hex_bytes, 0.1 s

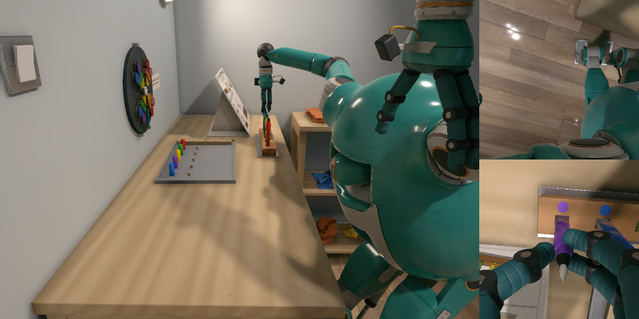R 110 308 1454, 2 100 2, 11 2 -99, 6, tips 0 -12 145, 12 11 146, -12 11 147. L 238 132 433, 0 100 0, -25 0 97, 126, tips 0 75 145, 12 -74 147, -12 -74 147. Base. Camera 441, 0 35 94, 100 0 0

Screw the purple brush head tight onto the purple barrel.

80680280080680FA81FFF800800800800800800800800800800800800800800800000800800800800800800800800800800800800
